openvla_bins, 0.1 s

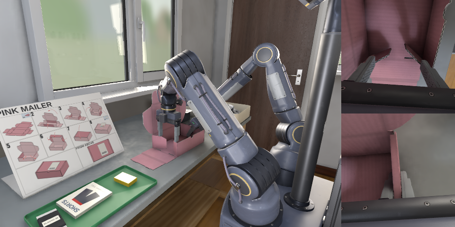R 104 111 1154, -43 70 57, 64 -21 74, 10. L -11 104 976, -1 96 28, 75 20 -63, 87. Base. Camera 447, 1 -96 -28

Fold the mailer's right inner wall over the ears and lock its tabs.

128 128 128 128 128 128 16 128 128 128 128 128 128 204 128 128 128
